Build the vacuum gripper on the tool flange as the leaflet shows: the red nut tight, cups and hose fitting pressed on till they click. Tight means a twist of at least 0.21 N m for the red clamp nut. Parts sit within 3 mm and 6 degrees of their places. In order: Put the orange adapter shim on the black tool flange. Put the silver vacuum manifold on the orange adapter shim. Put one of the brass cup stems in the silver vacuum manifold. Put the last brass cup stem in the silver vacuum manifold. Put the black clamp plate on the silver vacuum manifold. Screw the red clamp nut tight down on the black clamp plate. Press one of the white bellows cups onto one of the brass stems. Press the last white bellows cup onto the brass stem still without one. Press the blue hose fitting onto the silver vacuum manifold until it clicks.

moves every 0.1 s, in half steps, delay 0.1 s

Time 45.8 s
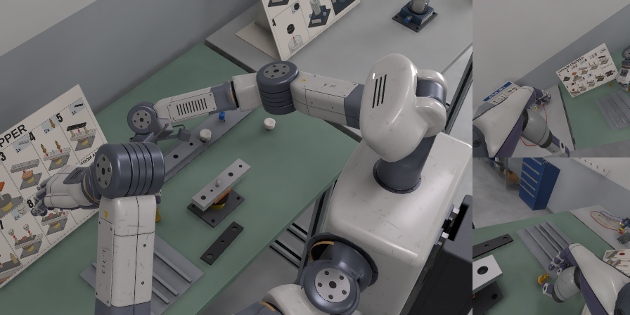C550 R470842501520598495475500403015t515525624i515568626m506543574r490540566l479539559e540773537 L454719408500600500587500451096t515512623i521394624m504394625r487393622l472396602e477733342

R503528501
hold
hold
hold
R500500500t500505500i500494500
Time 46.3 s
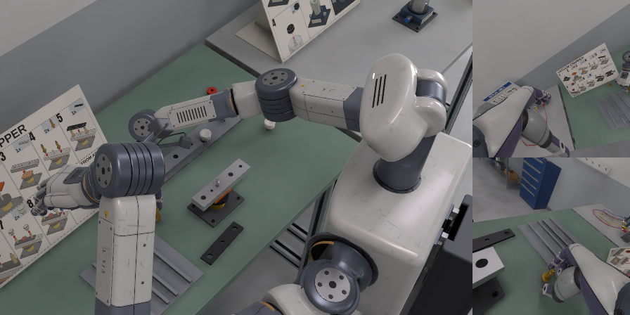C550 R470847501520598495475500403015t515525624i515568626m506543574r490540566l479539559e540776534 L454719408500600500587500451096t515512623i521394624m504394625r487393622l472396602e477733342

hold
Rt500505500i500494500
Rt499504500i500493500
Rt499504500i500494500
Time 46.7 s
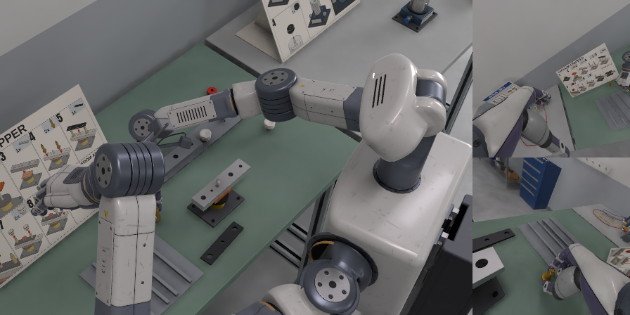C550 R470847501520598495475500403007t516530624i516562626m506543574r490540566l479539559e540776534 L454719408500600500587500451096t515512623i521394624m504394625r487393622l472396602e477733342

Rt500504500i501493500
Rt500505500i501493500
Rt501502500i501496499
Rt500506498i501492497m500500499r500500499l500501499
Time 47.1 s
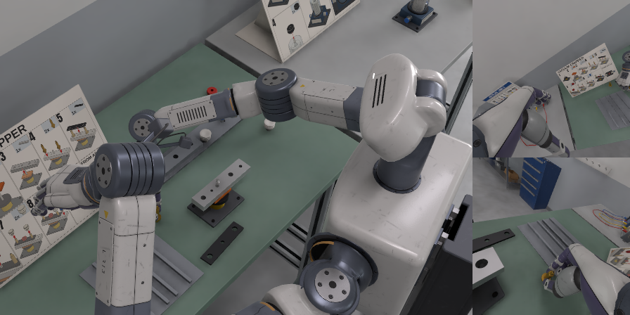C550 R470847501520598495475500403002t515533625i516557627m506543574r490540566l479539559e540776534 L454719408500600500587500451096t515512623i521394624m504394625r487393622l472396602e477733342

Rt501510496i502489495m500500497r500500497l501500497
R500488500t501511496
R500464500t502512496i502489496m500500497r500500497l501500497e502476517
R508438503500498500500m500500497r500500497l501500497e511462535
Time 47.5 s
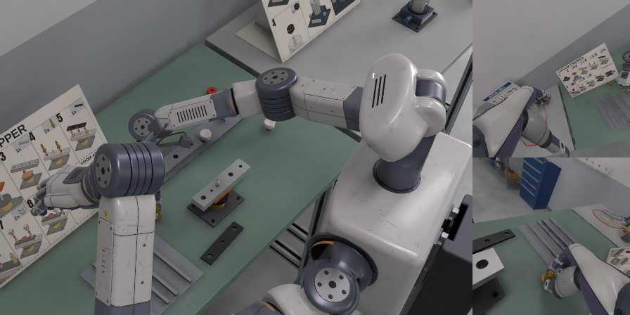C550 R470846501520598495475500403001t515533624i516555625m506543571r490540563l479539557e540776535 L454719408500600500587500451096t515512623i521394624m504394625r487393622l472396602e477733342

R525418505500496500500t501511497m500500497e525454552
R552416509500494500500m500500497r500500497l500500498
R581422517500494500500
R600446520499494498500t502511497m500500497r499500497l500500498
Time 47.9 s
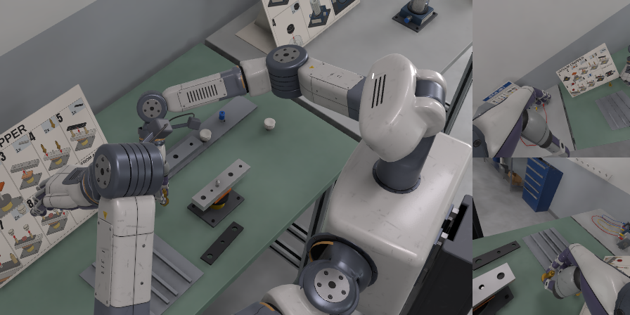C550 R477830502519598496478500402001t514534624i516556626m506544568r491540560l479539554e545768545 L454719408500600500587500451096t515512623i521394624m504394625r487393622l472396602e477733341

R603464521497494499500
R587488516
R556512509499498498500m500500497r500501499l500501499e542500525
R530520505e519502511
